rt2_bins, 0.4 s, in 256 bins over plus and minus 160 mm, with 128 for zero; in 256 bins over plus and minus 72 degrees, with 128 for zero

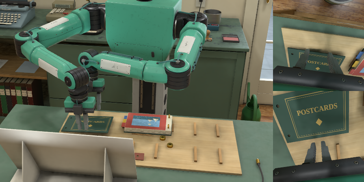R 638 -77 51, -2 6 -100, -16 99 7, 15. L 487 -101 52, 18 9 -98, -15 99 7, 50. Base. Camera 1910 500 915, -86 -24 -45, -28 96 2

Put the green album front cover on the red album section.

0 128 128 109 127 127 128 220 128 128 109 128 128 128 139 128 128 128
